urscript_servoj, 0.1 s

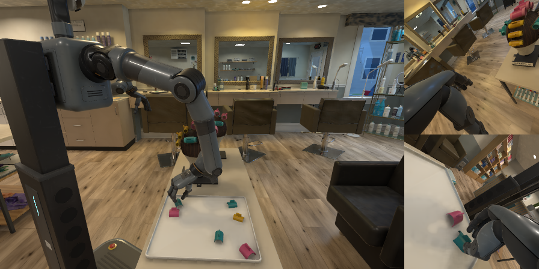R joints 23 79 -94 76 -42 60 -7, 197 -390 42, 4 29 -96, -83 54 13, 20, tips 17 28 123, 25 66 125, 6 62 125, -13 41 66. L joints 23 47 -42 131 19 -88 62, 506 128 332, 0 0 -100, -100 0 0, 96, tips 17 13 122, 29 -106 123, 6 -107 125, -18 -107 121. Torso joints 781. Base. Camera -381 -857 568, 82 49 -30, 51 -86 -1
servoj([0.3956, 1.3703, -1.6441, 1.3305, -0.7303, 1.0512, -0.1171]) # right
rq_move(203) # right
set_thumb([0.017, 0.028, 0.123]) # right
set_index([0.025, 0.066, 0.125]) # right
set_middle([0.006, 0.062, 0.125]) # right
set_ring([-0.013, 0.041, 0.066]) # right
servoj([0.4067, 0.8237, -0.7377, 2.2841, 0.3366, -1.5424, 1.0844]) # left
rq_move(0) # left
set_thumb([0.017, 0.013, 0.122]) # left
set_index([0.029, -0.106, 0.123]) # left
set_middle([0.006, -0.107, 0.125]) # left
set_ring([-0.018, -0.107, 0.121]) # left
set_torso([0.781])
set_base([0.000, 0.000, 0.0000])

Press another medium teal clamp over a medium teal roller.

servoj([0.3889, 1.3551, -1.6444, 1.3132, -0.7284, 1.0448, -0.1240]) # right
rq_move(222) # right
set_thumb([0.017, 0.031, 0.123]) # right
set_index([0.025, 0.061, 0.125]) # right
set_middle([0.006, 0.056, 0.124]) # right
set_base([0.000, 0.000, -0.0003])
